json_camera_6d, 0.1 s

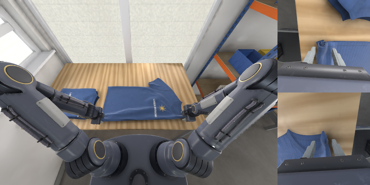R 347 180 752, 0 41 91, 0 91 -41, 48. L -282 195 740, 0 41 91, 0 -91 41, 49. Base. Head 0 54. Camera 754, 0 -58 -81
{"right": {"position": [0.347, 0.180, 0.752], "rotation": [1.000, 0.000, 0.001, 0.000, 0.914, -0.407], "gripper": 0.048}, "left": {"position": [-0.282, 0.195, 0.740], "rotation": [-1.000, -0.004, 0.001, 0.004, -0.912, 0.411], "gripper": 0.049}, "base": [0.000, 0.000, 0.000], "head": [0.000, 0.950]}

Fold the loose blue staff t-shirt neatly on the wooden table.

{"right": {"position": [0.347, 0.168, 0.744], "rotation": [1.000, 0.000, 0.001, 0.000, 0.910, -0.416], "gripper": 0.048}, "left": {"position": [-0.282, 0.183, 0.731], "rotation": [-1.000, -0.005, 0.002, 0.005, -0.904, 0.428], "gripper": 0.049}, "base": [0.000, 0.000, 0.000], "head": [-0.001, 0.949]}
